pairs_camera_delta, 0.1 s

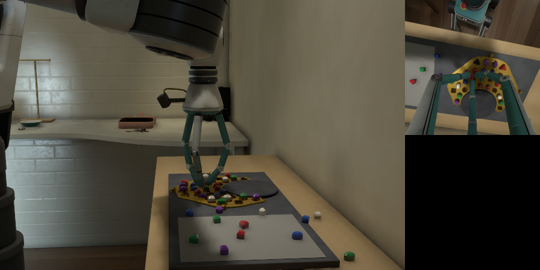R 0 95 899, 0 98 17, 26 -17 95, 11, tips 0 -12 199, 10 6 200, -10 6 200. Base. Camera 301, 0 -98 -17

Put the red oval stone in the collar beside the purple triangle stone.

position x=+13 y=+1 z=+7 rotation rx=+0.1 ry=-11.8 rz=-2.0 grip=-11 thumb thumb_x=+0 thumb_y=+5 thumb_z=+0 index index_x=-4 index_y=-3 index_z=-2 middle middle_x=+5 middle_y=-4 middle_z=-2 | base forward=+0 left=+0 turn_left=+0.0
